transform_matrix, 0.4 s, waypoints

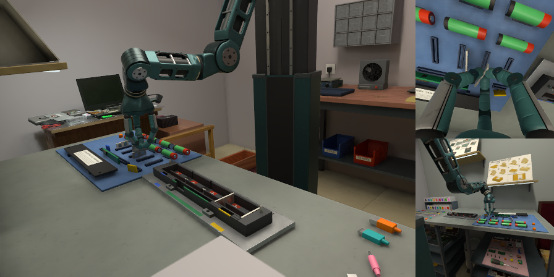R 441 -193 908, 0 0 -100, 43 90 0, 2, tips 0 -11 154, 8 5 152, -7 4 152. Base. Camera 943 507 1161, -72 -63 -29, -64 77 -8
matrix: -0.905 0.426 0.004 0.441 0.426 0.905 -0.004 -0.193 -0.005 -0.002 -1.000 0.908; gripper: 0.002; thumb: 0.000 -0.011 0.154; index: 0.008 0.005 0.152; middle: -0.007 0.004 0.152
base: 0.000 0.000 0.000

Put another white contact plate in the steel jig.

matrix: -0.902 0.433 0.005 0.477 0.433 0.902 -0.006 -0.111 -0.007 -0.003 -1.000 0.938; gripper: 0.000; thumb: 0.000 -0.002 0.149; index: 0.003 0.001 0.150; middle: -0.003 0.000 0.150
